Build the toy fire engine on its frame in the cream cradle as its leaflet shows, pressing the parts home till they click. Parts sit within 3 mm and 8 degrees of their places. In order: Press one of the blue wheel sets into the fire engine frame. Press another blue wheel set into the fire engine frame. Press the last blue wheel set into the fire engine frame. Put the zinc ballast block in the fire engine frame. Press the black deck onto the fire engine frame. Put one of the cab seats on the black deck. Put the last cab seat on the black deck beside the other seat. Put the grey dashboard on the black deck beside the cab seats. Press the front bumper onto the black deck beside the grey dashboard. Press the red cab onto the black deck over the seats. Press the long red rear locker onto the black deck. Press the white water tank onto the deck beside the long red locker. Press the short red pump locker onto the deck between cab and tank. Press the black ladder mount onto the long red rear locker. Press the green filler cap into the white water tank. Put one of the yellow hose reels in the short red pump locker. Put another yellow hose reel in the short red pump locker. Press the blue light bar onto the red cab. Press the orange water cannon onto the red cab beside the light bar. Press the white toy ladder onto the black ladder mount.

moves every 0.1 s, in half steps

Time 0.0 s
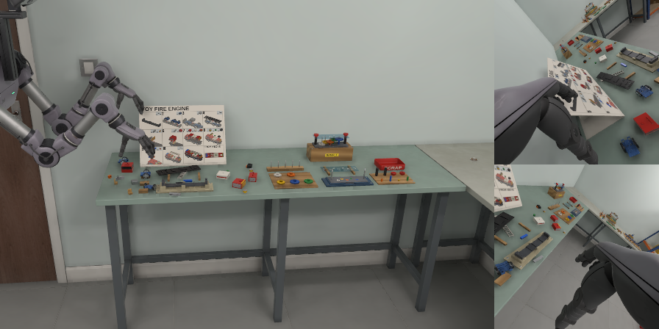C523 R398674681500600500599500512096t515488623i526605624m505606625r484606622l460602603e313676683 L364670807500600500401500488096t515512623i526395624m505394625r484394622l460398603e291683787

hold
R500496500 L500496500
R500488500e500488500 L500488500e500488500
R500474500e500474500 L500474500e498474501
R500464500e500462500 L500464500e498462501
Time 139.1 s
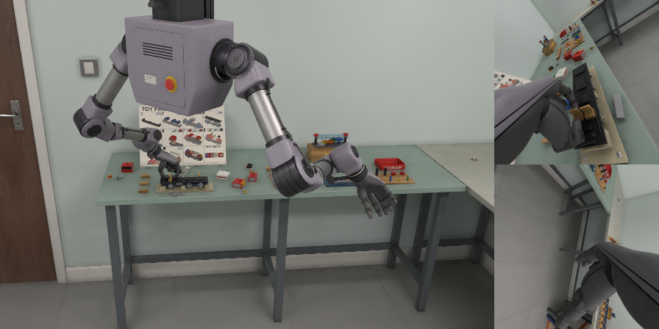C523 R609687591533576445558530576096t515488623i526605624m505606625r484606622l460602603e533629535 L423723732502600501408502461003t515467608i522443610m505455563r488458556l472460551e363637662

hold
L500500500t501497499i500503498
Lt500500501i500501500
Lt500501500i500499500
Lt500501500
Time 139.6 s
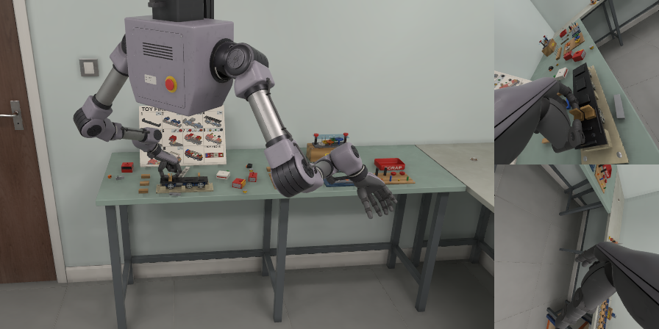C523 R609687591533576445558530576096t515488623i526605624m505606625r484606622l460602603e533629535 L423723732502600501408502461004t515468608i522442610m505455563r488458556l472460551e363637662

Lt500501500i500499500
Lt500502500i500498500
Lt500504500i500496500
Lt500505500
Li500496500
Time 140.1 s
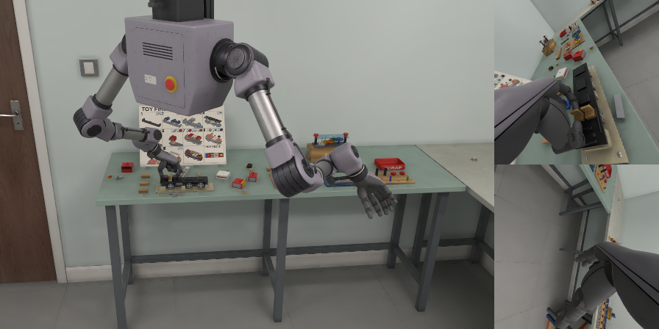C523 R609687591533576445558530576096t515488623i526605624m505606625r484606622l460602603e533629535 L423723732502600501408502461009t514471608i522439609m505455563r488458556l472460551e363637662

hold
hold
Lt501501501i500498500m500501511r500502510l501502508
Lt501500501i500501500
Lt502497500i500503499m500501508r500501507l500501506
Lt501495499i499506498m500500498r500500499l500500499
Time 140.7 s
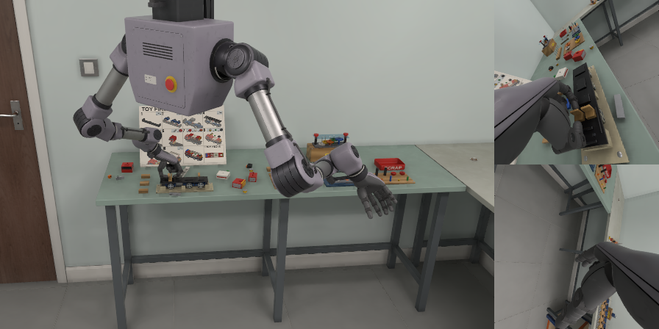C523 R609687591533576445558530576096t515488623i526605624m505606625r484606622l460602603e533629535 L423723732502600501408502461009t515471608i522439609m505457573r489460565l473462559e363637662

L499492498t501497499i500503498m500500497
L500478500t500505501i500494501m500500499r500500499l500500499
L481466507500498500500t500513502i502484502m500500503r500500502l500500502
L453466518500494500500t500515502i502483502m500500504r500500503l500500503
L423476528498490501500t500511502
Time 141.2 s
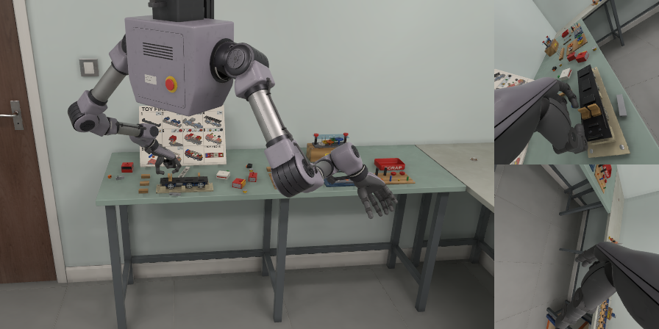C523 R609687591533576445558530576096t515488623i526605624m505606625r484606622l460602603e533629535 L418717733502600501409502459022t516479609i523428610m505457573r489460565l473462559e355631665

L402490536498488501500t500505499
L389498540501486502500
L389500540501484502500
L388500538500484500500
L387500541500486500500
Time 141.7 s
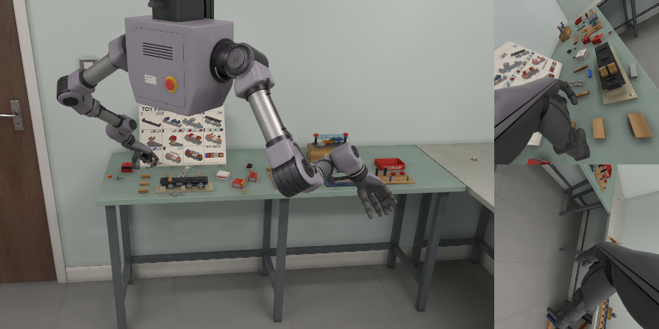C523 R609687591533576445558530576096t515488623i526605624m505606625r484606622l460602603e533629535 L390716743501600500415501448029t516484608i524423610m505457574r489460566l473462560e343611679

L387502541498486501500
L389502540498484501500
L408518535500488500500
L432548526500492500500
L467564509498494501500
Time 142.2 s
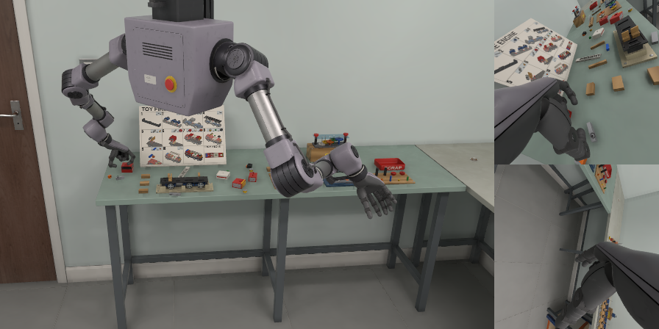C523 R609687591533576445558530576096t515488623i526605624m505606625r484606622l460602603e533629535 L364719753500600501421501439029t516484608i524423610m505457574r489460566l473462560e347612688

L492554500
L498536499
L499518498
L500508500
hold
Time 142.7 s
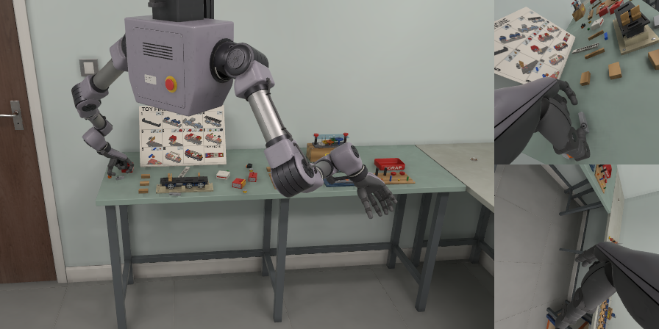C523 R609687591533576444558530576096t515488623i526605624m505606625r484606622l460602603e533629535 L362730753500600500422500437029t516484608i524423610m505457574r489460566l473462560e354621688

hold
L500500500
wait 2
L495508497
L490518495501502498500
L493524496
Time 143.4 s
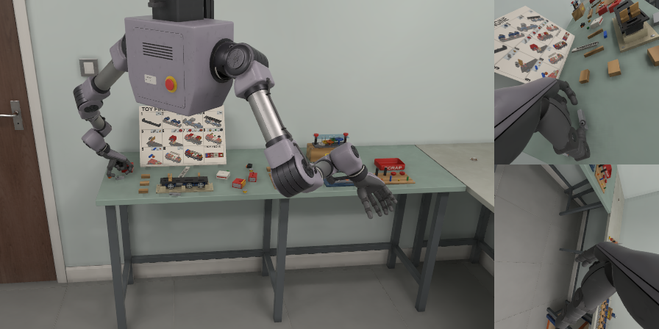C523 R609687591533576444558530576096t515488623i526605624m505606625r484606622l460602603e533629535 L361731753500600500422500438029t516484608i524423610m505457574r489460566l473462560e356623689

L499522498500500500500
hold
L499504498
hold
hold
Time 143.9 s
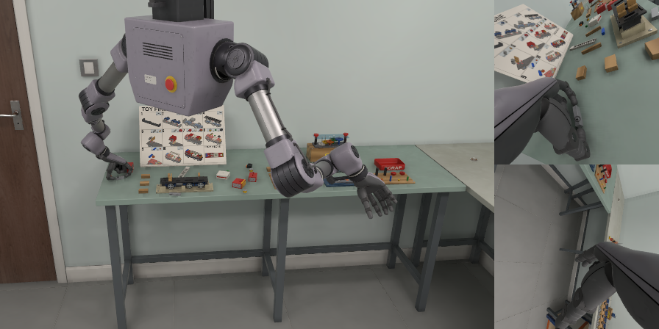C523 R609687591533576445558530576096t515488623i526605624m505606625r484606622l460602603e533629535 L361734752500600500422500438029t516484608i524423610m505457574r489460566l473462560e360625691

hold
Lt500497500i500504500
Lt500496500i500505500
Li500505500
Lt500495500i500505500
Li500505500
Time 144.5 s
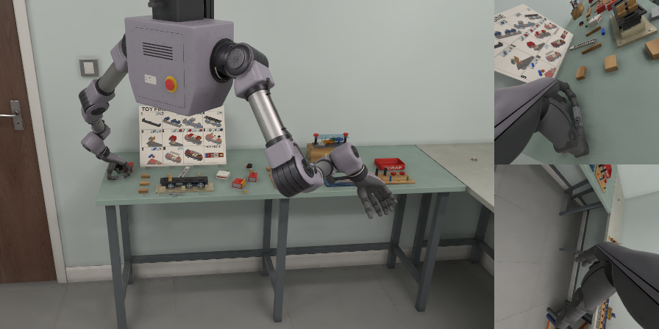C523 R609687591533576444558530576096t515488623i526605624m505606625r484606622l460602603e533629535 L361734752500600500422500438022t516480608i523429610m505457574r489460566l473462560e360625691

Lt500499501i500501500
Lt500499500i500503499m500500499l500500499
Lt501496499i500505498m500500497r500500497l500500497
Lt501493498i500507497
Lm500500497r500500497
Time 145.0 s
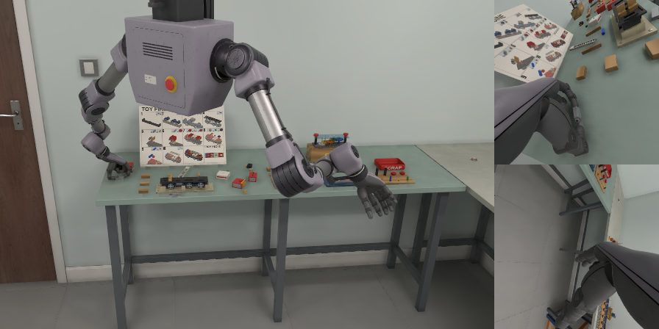C523 R609687591533576444558530576096t515488623i526605624m505606625r484606622l460602603e533629535 L361734752500600500422500438021t515479608i523431610m505457572r489460564l473462558e360625691

L502500501t501492498i500508497m500500497r500500497l500500498
Lm500500497l500500498
L500500500m500500497r500500497l500500498
Lm500500497r500499497l500500498
hold
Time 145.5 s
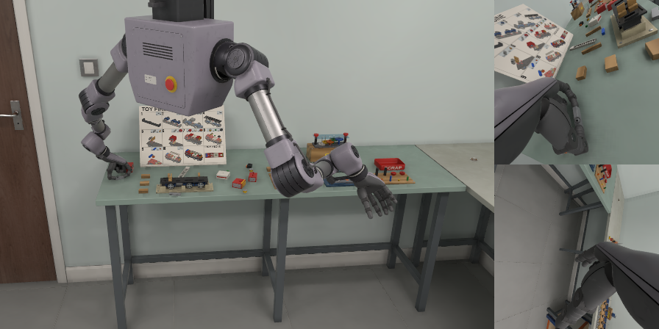C523 R609687591533576444558530576096t515488623i526605624m505606625r484606622l460602603e533629535 L361734752500600500422500438020t515478608i523431609m505456567r488459559l473462554e360625691

Lm500500497r500499497l500499498
L500494500
L500486500
L498470501m500499498r500499499l500499498
L502450501
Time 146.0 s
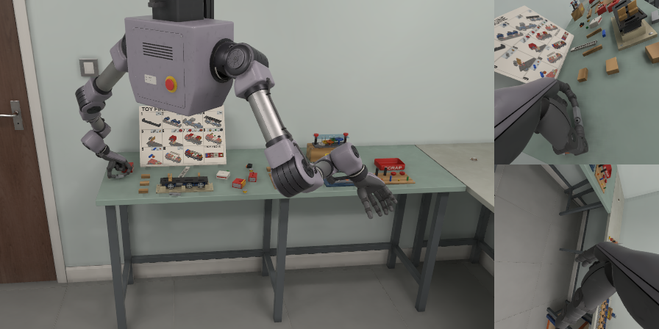C523 R609687591533576445558530576096t515488623i526605624m505606625r484606622l460602603e533629535 L361732752500600500422500438020t515478608i523431609m505456565r488458556l473461552e356622689

L519434501500498500500
L549428496500496500500
L570442490500496500500
L578466488499496498500
L576486491499494498500
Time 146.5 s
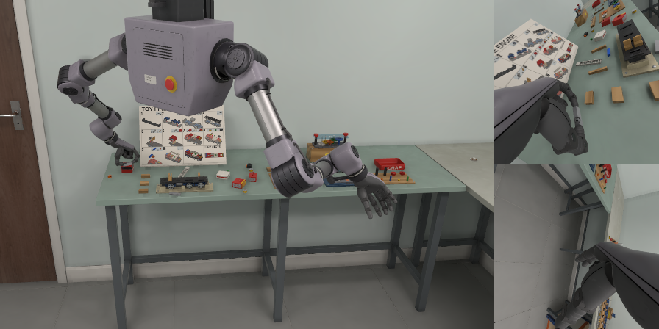C523 R609687591533576445558530576096t515488623i526605624m505606625r484606622l460602603e533629535 L371716751499600500423499436020t515478608i523431609m505455563r488457556l472460551e342606686

L577492492499494498500
L587492492501494498500
L593494490502492499500
L599496490502492499500
L609496489502492499500
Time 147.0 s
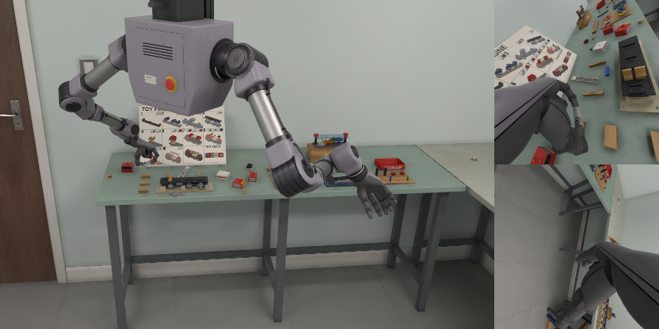C523 R609687591533576444558530576096t515488623i526605624m505606625r484606622l460602603e533629535 L397714748501600500428500431020t515478608i523431609m505455563r488457556l472460551e347619674

L618494489502490499500
L621494486500490500500
L619494487501492502500
L623494487501492502500
L611494472500486500500
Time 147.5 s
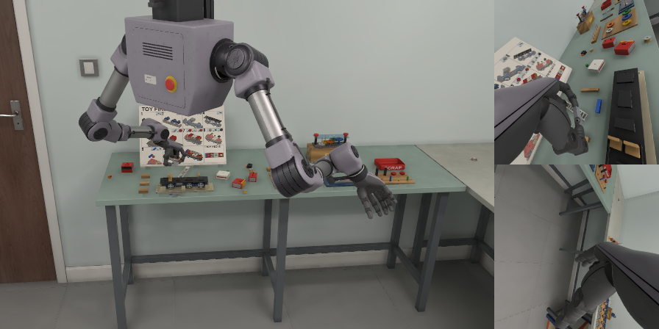C523 R609687591534576444558530576096t515488623i526605624m505606625r484606622l460602603e533630535 L429713745500600500434500425020t515478608i523431609m505455563r488457556l472460551e371642661

L588494445500478500500
L543496425500472500500
L492498415500470500500
L460500426502474499500
L460502447502484499500
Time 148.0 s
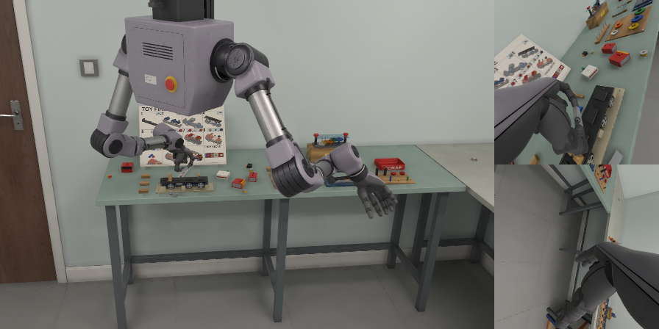C523 R609687591533576444558530576096t515488623i526605624m505606625r484606622l460602603e533629535 L436711727500600501453501412020t515478608i523431609m505455563r488457556l472460551e383647638

L477500471500490500500
L490500488
hold
hold
L501500502
hold
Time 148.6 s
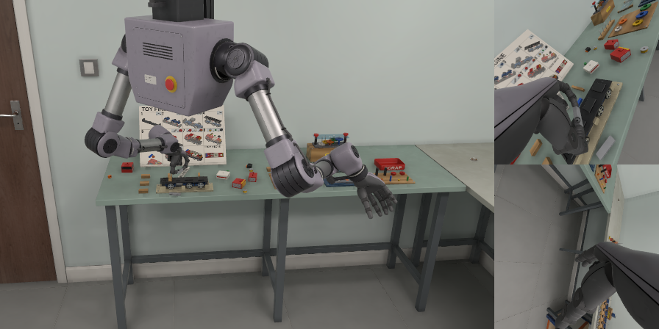C523 R609687591533576444558530576096t515488623i526605624m505606625r484606622l460602603e533629535 L433711723500600501457501410020t515478608i523431609m505455563r488457556l472460551e381645634

B501500501
B505497510
B514491527
B524485545
B531481557
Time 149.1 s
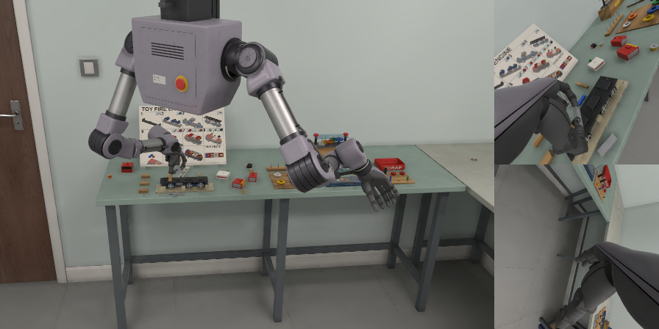C523 R616687604537576447552530580096t515488623i526605624m505606625r484606622l460602603e544629543 L431712724500600500464501407020t515478608i523431609m505455563r488457556l472460551e385645631

B534480562
B532482558
B527484549
B518489533
B507496514
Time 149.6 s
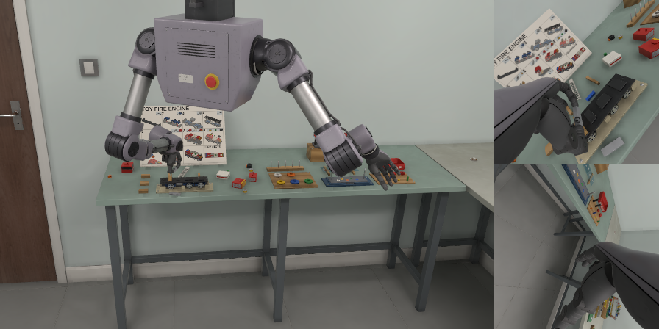C523 R632686643547576455536530588096t515488623i526605624m505606625r484606622l460602603e572630569 L427711726501600501482501402020t515478608i523431609m505455563r488457556l472460551e399645625

hold
hold
hold
hold
hold
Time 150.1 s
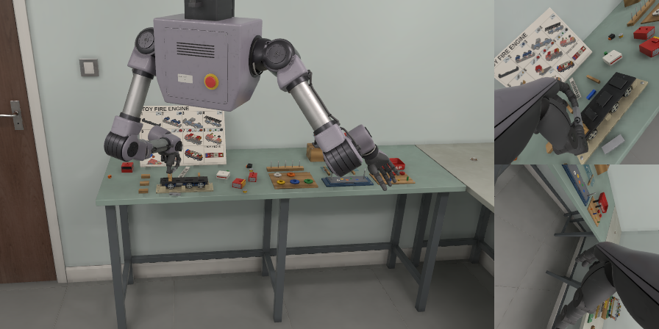C523 R631687643547576455536530588096t515488623i526605624m505606625r484606622l460602603e572629569 L426711725500600501482501402020t515478608i523431609m505455563r488457556l472460551e399645625

hold
L494502502500492500500
L486506502500482500500
L476510503500468500500
L468514503500458500500
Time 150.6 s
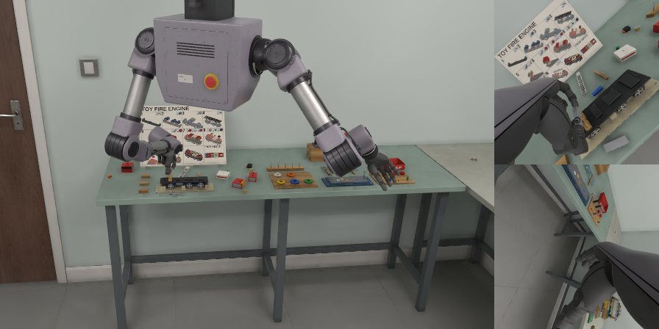C523 R631687644547576455536530588096t515488623i526605624m505606625r484606622l460602603e572629569 L423713726501600500499500400020t515478608i523431609m505455563r488457556l472460551e400645625

L466520504500452500500
L466526504501454502500
L478526502501470502500
L490522501498486501500
L496516501500494500500
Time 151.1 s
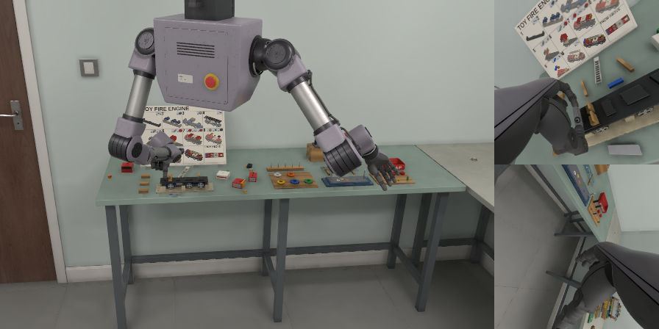C523 R631687644547576455536530588096t515488623i526605624m505606625r484606622l460602603e572629569 L417718726500600500526500404020t515478608i523431609m505455563r488457556l472460551e402646627

L498512501
hold
L500504500
hold
hold
Li499507498l500499500
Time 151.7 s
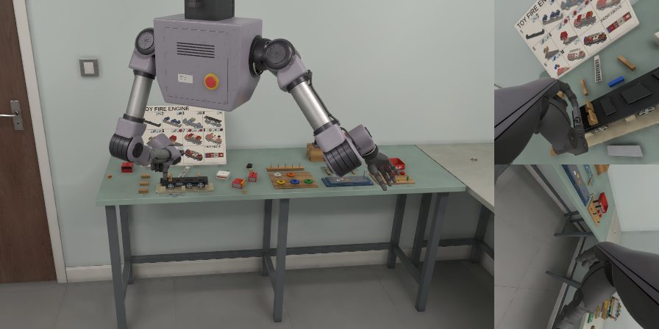C523 R631687644547576455536530588096t515488623i526605624m505606625r484606622l460602603e572629569 L416720726500600500527500404020t515478608i523431609m505455563r488457556l472460551e403647628

hold
hold
hold
hold
L501500502
L499502504
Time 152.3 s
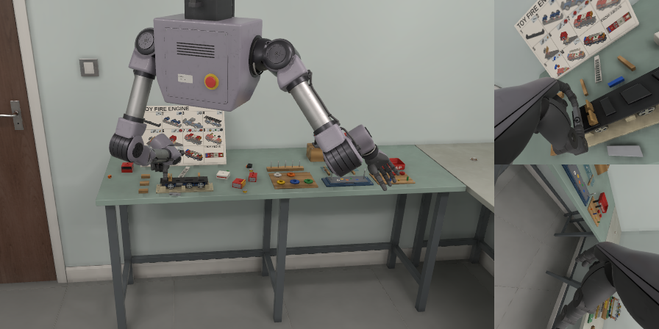C523 R631687644547576455536530588096t515488623i526605624m505606625r484606622l460602603e572629569 L417720727500600500527500404020t515478608i523430610m505455563r488457556l472460551e403647628

L499510504
L501516502
hold
hold
hold
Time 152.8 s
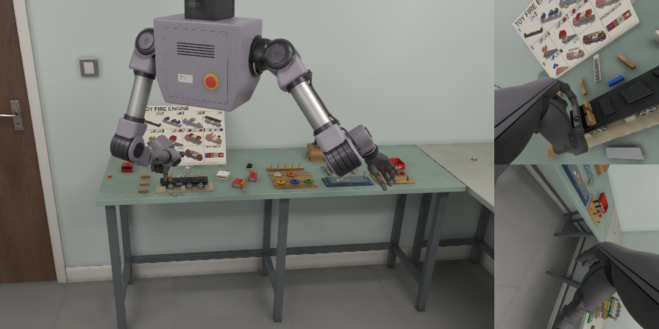C523 R631687644547576455536530588096t515488623i526605624m505606625r484606622l460602603e572629569 L417722727500600500527500404020t515478608i523430609m505455563r488457556l472460551e403647629

hold
hold
L499500498
L499496498
L499496498
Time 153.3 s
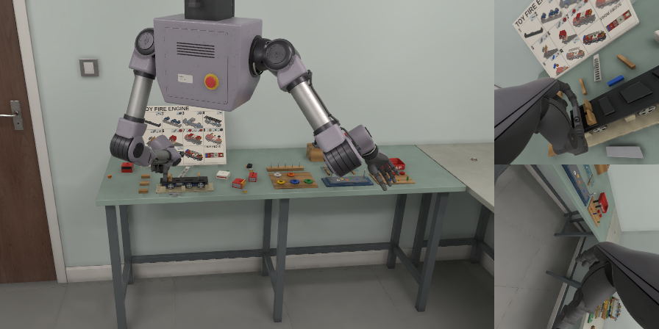C523 R631687644547576455536530588096t515488623i526605624m505606625r484606622l460602603e572629569 L417722727500600500527500404020t515478608i523431610m505455563r488457556l472460551e403647629

hold
L500498500
hold
hold
hold
hold
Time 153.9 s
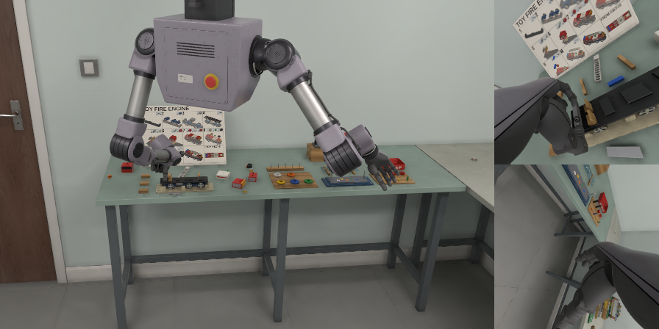C523 R631687644547576455536530588096t515488623i526605624m505606625r484606622l460602603e572629569 L417722727500600500527500404020t515478608i523431610m505455563r488457556l472460551e403647628

hold
hold
L501500502
L501502502502500499500
L501506502
L498510501
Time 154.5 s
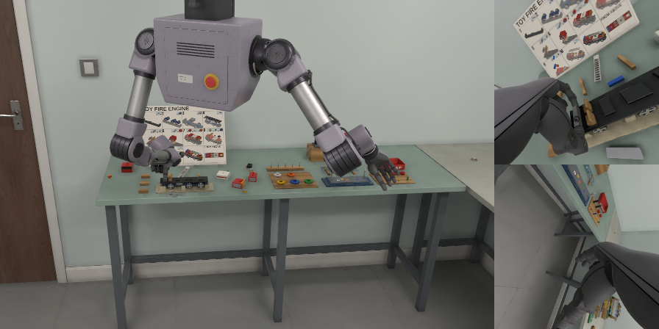C523 R631687644547576455536530588096t515488623i526605624m505606625r484606622l460602603e572629569 L417722727500600501527501404020t515478608i523430610m505455563r488457556l472460551e403647629

hold
L500502500
hold
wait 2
Lt501496498i500504499
Lt500501500i500501500
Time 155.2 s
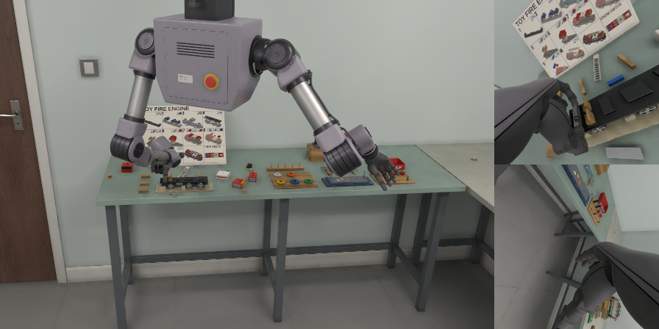C523 R631687644547576455536530588096t515488623i526605624m505606625r484606622l460602603e572629569 L417723727500600501527501404020t515478608i523430610m505455563r488457556l472460551e403647629

Li500499500
hold
Lt500501500i500499500
Lt500502500i500499500
Lt500504500i500497500
Lt500504500i500497500
Li500498500
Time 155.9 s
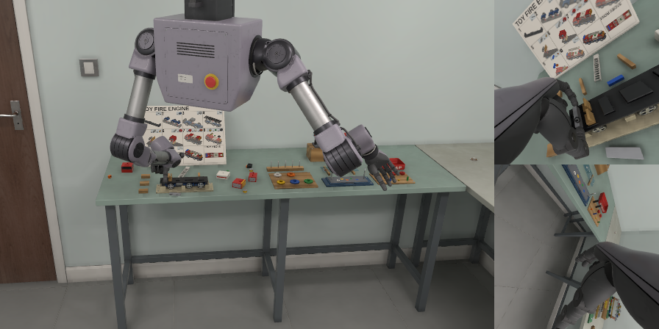C523 R631687644547576455536530588096t515488623i526605624m505606625r484606622l460602603e572629569 L416723727500600501527501404027t515483608i523427610m505455563r488457556l472460551e403647629

Lt501500500i500499500m500501504r500501504l500501503
Lt500498500m500500506r500502506l501502505
Lt500498500m500500506r500503507l501503506
Lt500499500m500500506r500501505l500502505
Lm500501505r500500504l500501504
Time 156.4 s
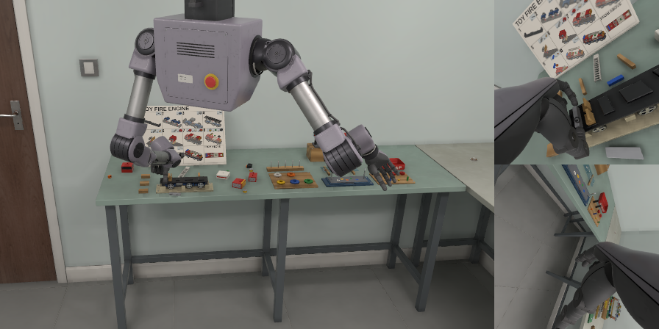C523 R631687644547576455536530588096t515488623i526605624m505606625r484606622l460602603e572629569 L417723727500600501527501404026t515482608i523426610m505456569r489460562l473462556e403647629

Lr500500503
L500490500t500503500i500497500m500500502
L500476500t500506505i500493505
L502460499501510504500
L507452494500528506500t500504504
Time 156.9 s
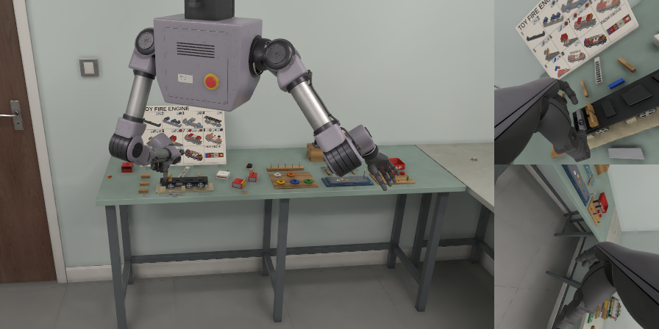C523 R631687644547576455536530588096t515488623i526605624m505606625r484606622l460602603e572629569 L417720727500600501527501404032t515486611i524421613m505456574r489460566l473463559e402646627

L513460488499546511500
L517478487499560513500
L521490486502568514500
L518496484504570513500
L518500482506570513500
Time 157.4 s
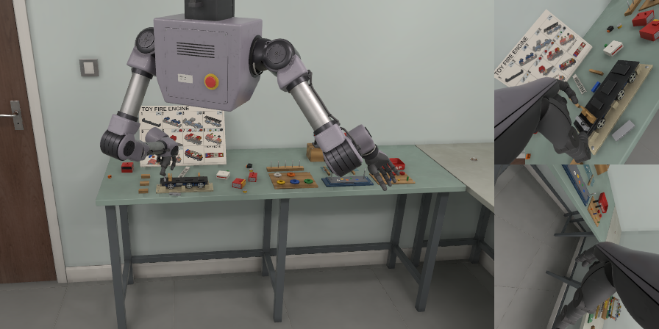C523 R631687644547576455536530588096t515488623i526605624m505606625r484606622l460602603e572629569 L421712724489599506472503404036t515488613i524419615m505456574r489460566l473463559e396643623

L518502482507572510500
L518502482509570510500
L515500481509572510500
L515500481511570509500
L513502482512570507500
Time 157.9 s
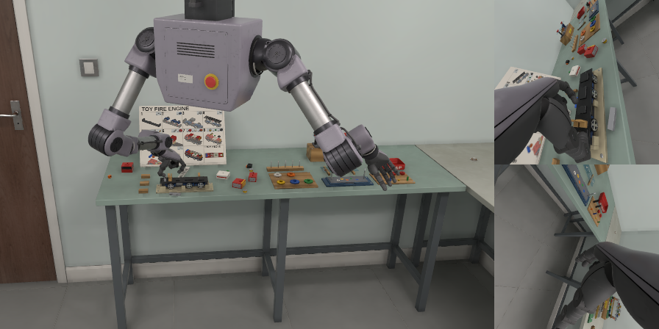C523 R631687644547576455536530588096t515488623i526605624m505606625r484606622l460602603e572629569 L425712719488597523419504441036t515488613i524419615m505456574r489460566l473463559e387639624

L516508483512570505500
L513518482511570503500
L512540484511562501500
L507570490508544500500
L505578494504526499500
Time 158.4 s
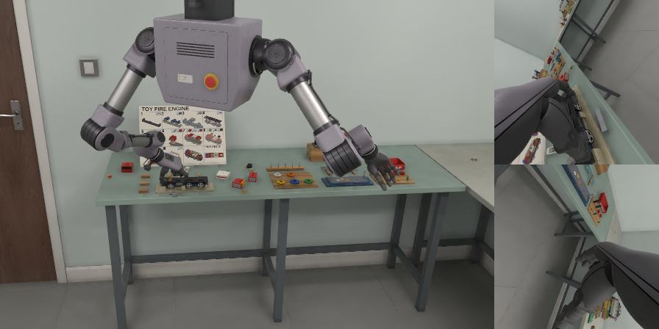C523 R631687644547576455536530588096t515488623i526605624m505606625r484606622l460602603e572629569 L429721716502593537400504494036t515488613i524419615m505456574r489460566l473463559e380638632

L501556498
L499532498
L499520498
hold
L499502502500502500500
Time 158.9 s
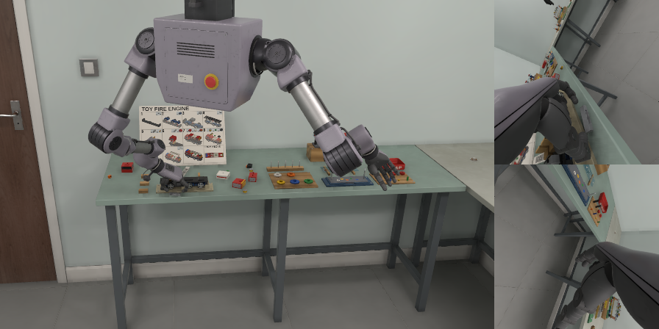C523 R631687644547576455536530588096t515488623i526605624m505606625r484606622l460602603e572629569 L430730716504593537400505498036t515488613i524419615m505456574r489460566l473463559e384641635

hold
L500500500500500500500
hold
hold
hold
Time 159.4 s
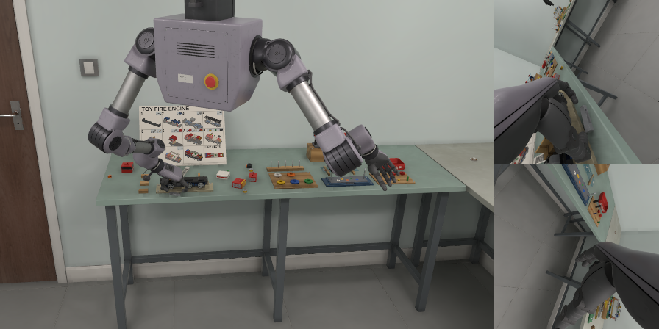C523 R631687644547576455536530588096t515488623i526605624m505606625r484606622l460602603e572629569 L430730716504593537400505499036t515488613i524419615m505456574r489460566l473463559e384641635

L499508498504500499500
L499516498506500498500
L499518498504500499500
L500516500
L500510500
